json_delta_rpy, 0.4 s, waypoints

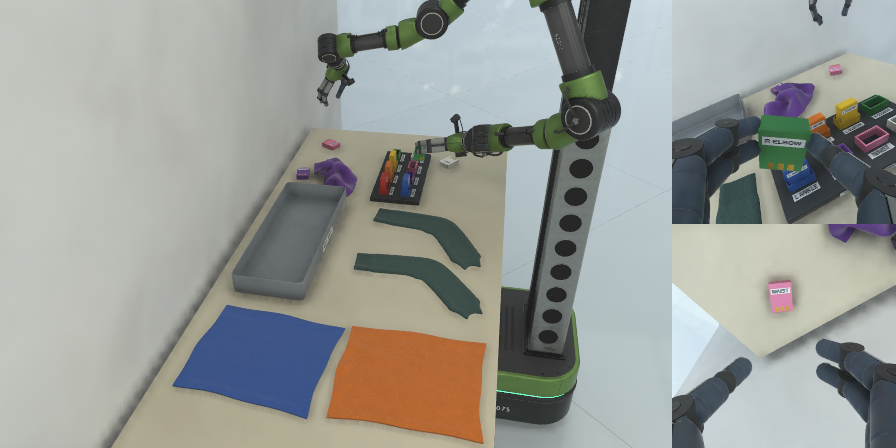R 704 -260 201, 27 -15 -95, 50 87 0, 56, tips 0 -37 146, 12 36 146, -12 36 146. L 332 48 187, 91 -25 -32, -36 -86 -36, 37, tips 0 27 145, 12 -27 146, -12 -27 146. Base. Camera 151 1810 1080, 22 -80 -55, -97 -23 -4

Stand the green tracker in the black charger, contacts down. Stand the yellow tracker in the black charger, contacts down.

{"right": {"position": {"x": 0.0, "y": -0.2, "z": -0.3}, "index": {"index_x": 0.0, "index_y": 0.0, "index_z": 0.1}}, "left": {"position": {"x": 45.6, "y": -78.4, "z": 29.9}, "rotation": {"roll": -12.6, "pitch": -0.7, "yaw": 10.7}, "grip": 0.17, "thumb": {"thumb_x": 0.0, "thumb_y": -11.2, "thumb_z": -3.0}, "index": {"index_x": 0.0, "index_y": 9.1, "index_z": -2.0}, "middle": {"middle_x": 0.0, "middle_y": 9.2, "middle_z": -2.1}}, "base": {"forward": 0.1, "left": -0.1, "turn_left": 0.0}}
